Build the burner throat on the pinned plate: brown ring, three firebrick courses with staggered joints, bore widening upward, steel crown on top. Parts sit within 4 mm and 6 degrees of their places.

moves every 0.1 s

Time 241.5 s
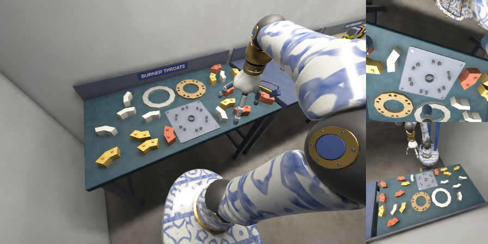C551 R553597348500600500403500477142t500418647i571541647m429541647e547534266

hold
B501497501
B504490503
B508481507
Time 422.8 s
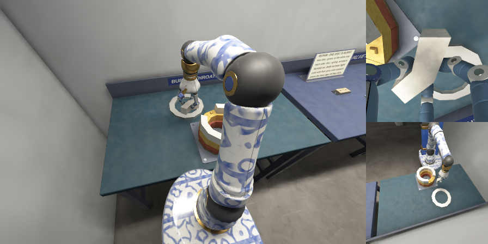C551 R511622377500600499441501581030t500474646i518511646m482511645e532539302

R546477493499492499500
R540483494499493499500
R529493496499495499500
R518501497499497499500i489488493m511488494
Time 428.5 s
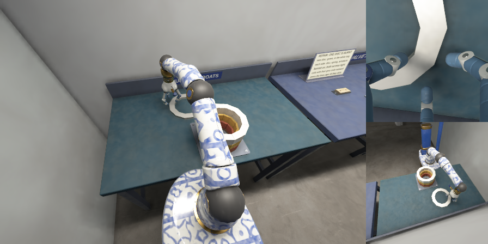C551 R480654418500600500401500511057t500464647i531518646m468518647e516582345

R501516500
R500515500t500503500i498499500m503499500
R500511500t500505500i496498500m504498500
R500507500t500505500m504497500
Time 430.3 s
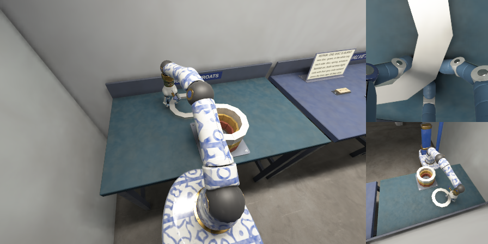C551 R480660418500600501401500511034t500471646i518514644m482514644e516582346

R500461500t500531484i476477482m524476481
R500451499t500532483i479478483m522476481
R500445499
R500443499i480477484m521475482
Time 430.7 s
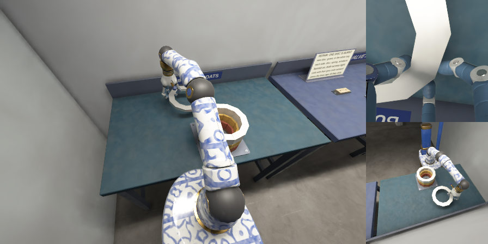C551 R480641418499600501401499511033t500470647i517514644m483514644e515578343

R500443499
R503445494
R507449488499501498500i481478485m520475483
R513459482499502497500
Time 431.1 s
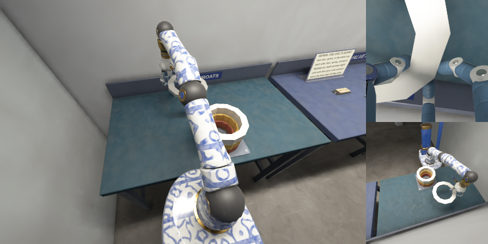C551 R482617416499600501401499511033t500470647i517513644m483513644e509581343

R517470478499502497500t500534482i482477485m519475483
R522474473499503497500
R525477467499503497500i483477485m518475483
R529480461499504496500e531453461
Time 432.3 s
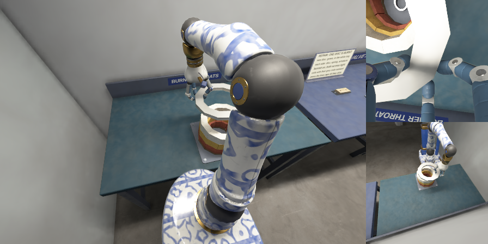C551 R518605369513599497405514527033t500469647i517513644m483512644e532535293

R518509476498502497500t500535481i489476488
R511509486
R504509495i489475488m514474486
R501508499
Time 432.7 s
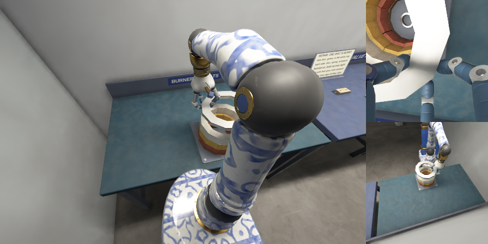C551 R523610362515599496405516528033t500469647i517512644m482512644e531534286

R500507500
R500505500
R500503500500500498500
hold
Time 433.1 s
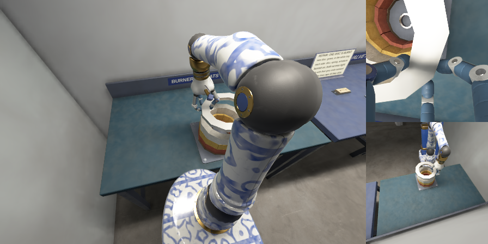C551 R523612362516599496406516528033t500468647i517512644m483511644e532534287

hold
hold
R500497499500501501500i489476489m513475487
R500495499502502504500
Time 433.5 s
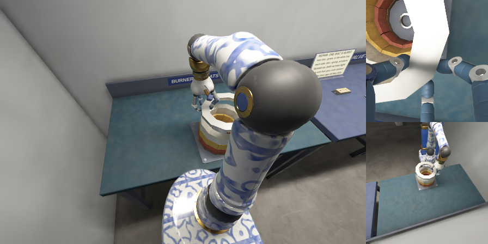C551 R523612362515599496406516529033t500468647i517511644m483511644e532534286

R501494499503502505500
R501498500502501503500
R500503500
R500505500
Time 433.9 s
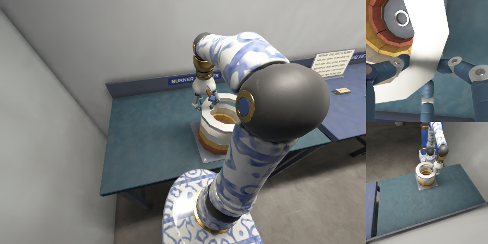C551 R523612362509600499405509531033t500468647i518511644m483511644e531533284

R500505500
R500505500
R500505500
R500504500
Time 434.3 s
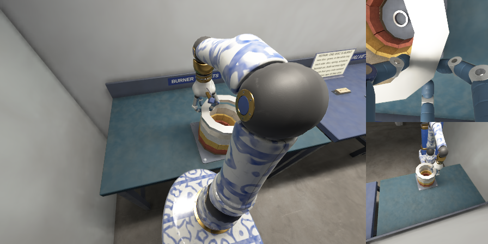C551 R523614362509600499405509531033t500468647i518511644m483511644e532534284

R500504500
R500505499
R500505499
R500505500
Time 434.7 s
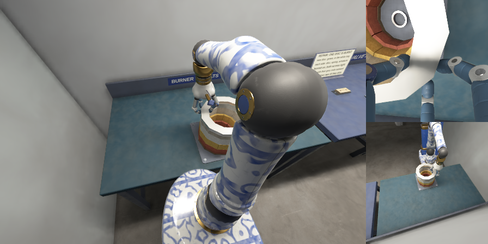C551 R523617362509600499405509531033t500468647i518511644m483511644e532534285

R500505500
R500505500t500537480m512475487
R500505500
R500505500
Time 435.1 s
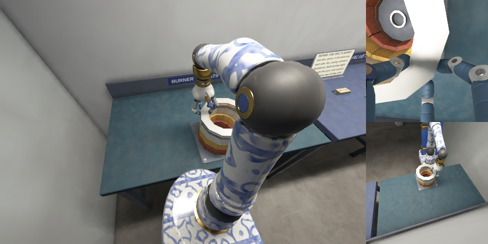C551 R523620362509600499405509531033t500468647i517511644m483512644e532534286

R500505500
R500504500
R501504500
R501504500
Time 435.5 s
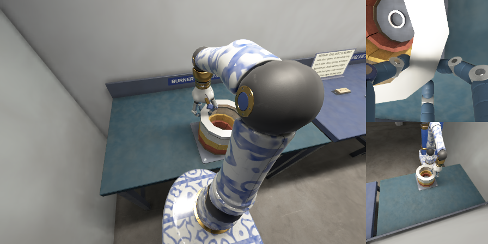C551 R523622362510600499405509531033t500468647i517511644m483512644e532534287

R500505500
R500505499
R500504499
R500504500
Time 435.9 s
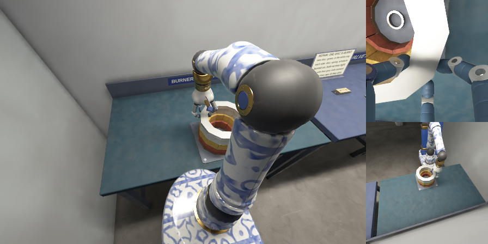C551 R523624362510600499405509531033t500468647i517511644m483512644e532534287

R500504500
R500504500
R500504499
R500504499
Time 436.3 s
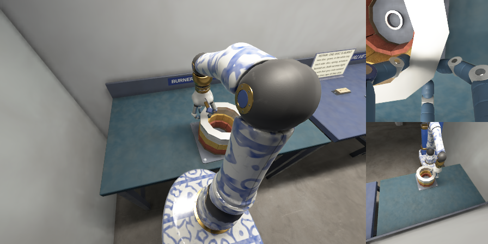C551 R523627362509600499405509531033t500468647i517511644m483512644e532534288

R500503500
hold
R500499500
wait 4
Rt500537479i490476489m512475488
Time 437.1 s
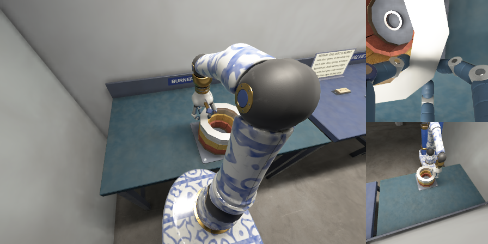C551 R523627362509600499405509531033t500468647i518511644m483511644e532534288

R500500500500500500500t500529486i490483492m512483492
Rt500511497i497494498m504494498
Rt500499500i501500500m499500500
Rt500499500i501500500m499500500
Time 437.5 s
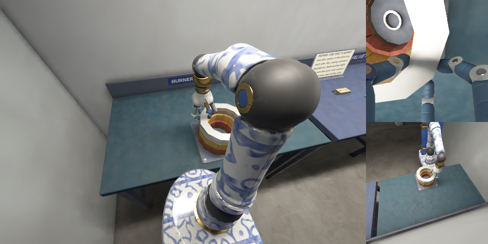C551 R523627362509600499405509531036t500466647i518512644m482512645e533534288

Rt500498500i502501500m498501500
Rt500499500i502501500m498501500
Rt500495500i508504501m492503501
Rt500494499i512505501m488505501
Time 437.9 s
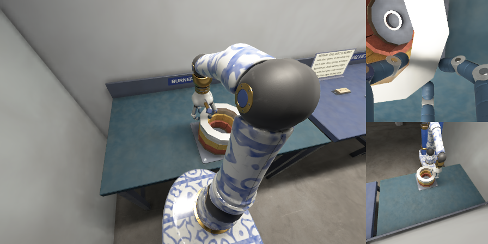C551 R523627362509600499405509531045t500463647i523515645m477514645e532534288

Rt500497500i510504502
Rt500501499m494503501
R500499500t500503500m497501501
R500494500
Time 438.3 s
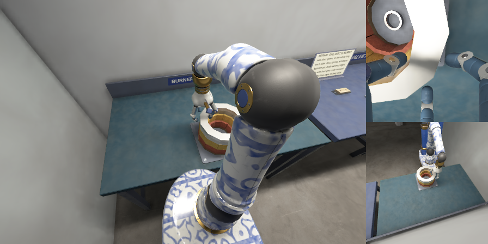C551 R523627362509600499405509531057t500463647i531518646m469518646e532534288

R500488499
R501481494500500501500
R501476487500500502500t500497500i503502500m497502500
R502472476500500503500t500492500i508505500m493504500
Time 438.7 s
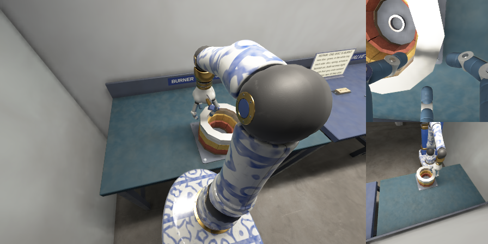C551 R523618358508600499405507531059t500462647i532519646m467519646e531533283

R503471466501500504500t500487500i513507500m488507500
R504471461501500505500t500484500i515509500m485509500
R504472462500500505500t500482500i516509500m484509500
R503476472500500504500t500482500i516509500m484509500
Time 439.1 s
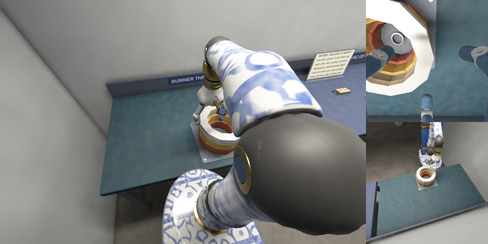C551 R525606343501600501405500531098t500442647i549528647m451528647e526533263

R502482482t500482500i517509500m484509500
R501490492499500501500t500484500i517509500m484510500
R500496498t500485500i514508500m486508500
hold
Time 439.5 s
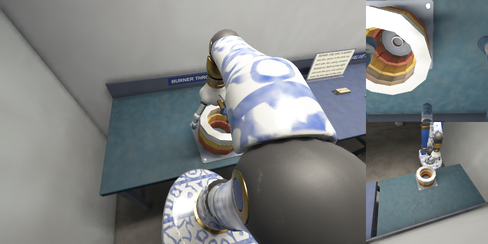C551 R525602339499600501405499531142t500421647i569540647m431540647e524534257

Rt500495500
Rt500498500i501501500
hold
hold
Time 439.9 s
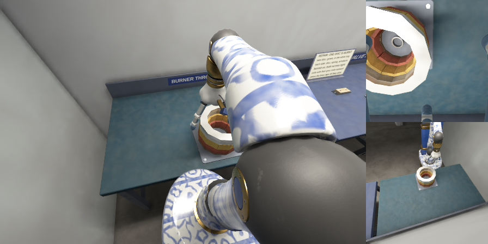C551 R525602339499600501405499531142t500418647i571541647m429541647e524534258

hold
hold
hold
hold
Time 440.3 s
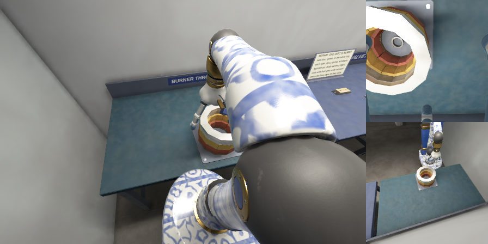C551 R525602339499600501405499531142t500417647i571541647m429541647e524533258

hold
hold
hold
hold
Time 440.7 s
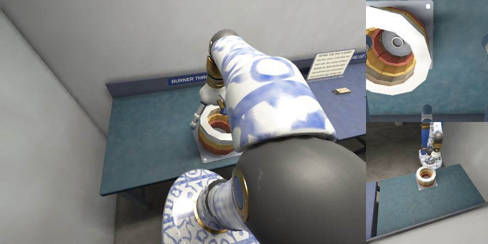C551 R525602339499600501405499531142t500417647i571541647m429541647e524533258

done
